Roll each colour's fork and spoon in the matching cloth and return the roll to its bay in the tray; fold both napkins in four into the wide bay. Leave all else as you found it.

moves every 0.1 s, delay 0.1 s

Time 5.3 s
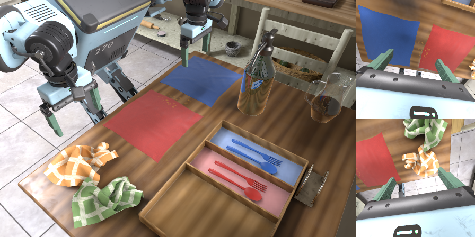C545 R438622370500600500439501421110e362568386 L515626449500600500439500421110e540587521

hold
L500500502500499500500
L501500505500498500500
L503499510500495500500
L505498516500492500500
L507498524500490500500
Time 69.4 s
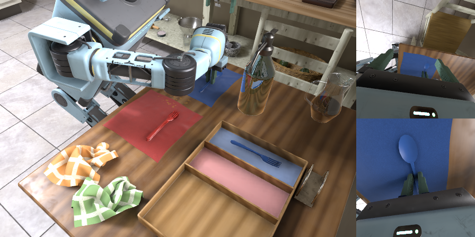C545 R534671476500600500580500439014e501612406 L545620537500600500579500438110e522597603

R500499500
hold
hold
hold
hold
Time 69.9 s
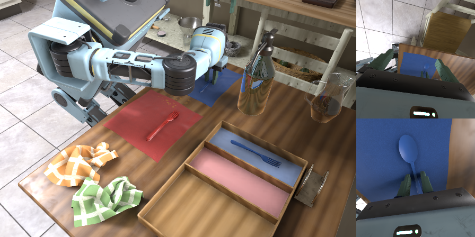C545 R534671476500600500580500439026e501612406 L545620537500600500579500438110e522597603

hold
R500496500
R500492500
R500484500
R500477499
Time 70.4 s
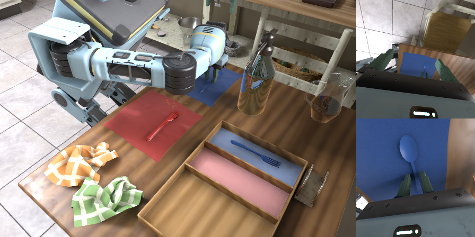C545 R534669476500600500580500439026e501612406 L545620537500600500579500438110e522597603

R497474495500501500500
R493475489500503500500
R486482478500507500500
R480492468500511500500e489494466
R478496464500513501500e485494461
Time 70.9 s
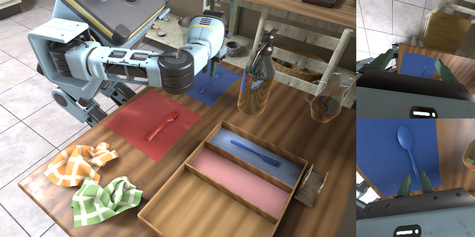C545 R529657469500600500575500433026e500606399 L545620537500600500579500438110e522597603

R477497463500512501500
R477497463500512500500
R477498463500512500500
R477497464500512501500
R478497463499513501500
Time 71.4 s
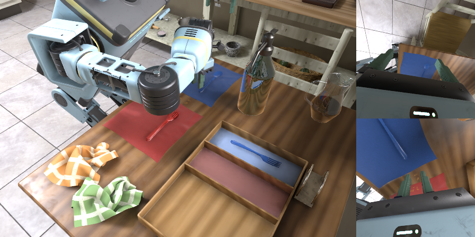C545 R517655448501600501557500418026e490604378 L545620537500600500579500438110e522597603

R484498463499513501500e473496468
R490499463500514501500
R496500463500515500500
R501500464500516500500
R503500464500516500500
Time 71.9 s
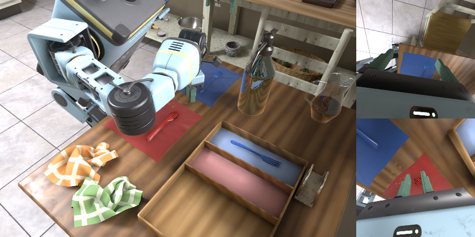C545 R511654427500600500532500405026e475604361 L545620537500600500579500438110e522596603

R502500464499516501500
R502500463499516501500
R504500464500517500500
R509500466500517499500e481498489
R516500469500516500500e491498495
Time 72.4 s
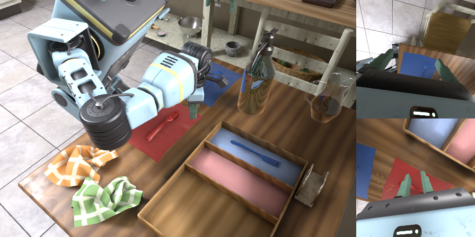C545 R513654408500600500501500400026e462605352 L545620537500600500579500438110e522596603

R526500472499516500500e502499501
R533500475499516500500e509498505
R537499477500516500500
R536500477500516500500
R536501477499516499500
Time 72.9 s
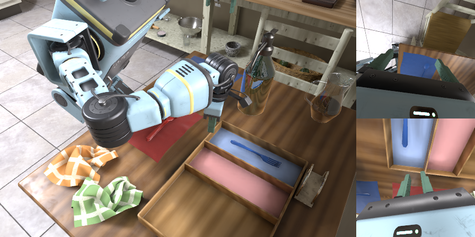C545 R529654393499600501470500405026e463604352 L545620537500600500579500438110e522597603

R537501477499516499500
R538501480500515499500
R539502484500513500500e526498521
R539504490499510500500
R537505496499507499500
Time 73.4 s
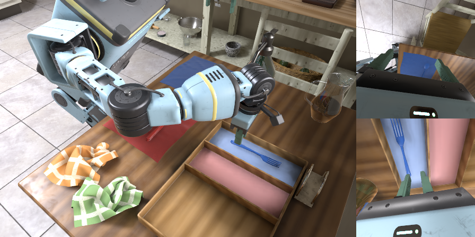C545 R550655382499600501445500417026e475605361 L545620536500600500579500438110e522597603

R528509500
R518512500500501499500
R508512500
R502509501
R500505501
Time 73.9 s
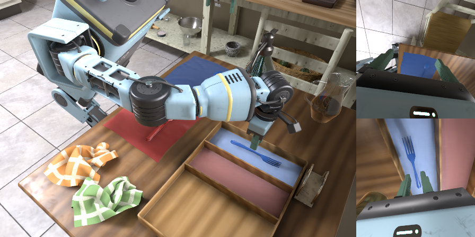C545 R561660381500600501440500420026e485607371 L545620537500600500578500438110e522597603

hold
hold
R501501500
hold
R500503501
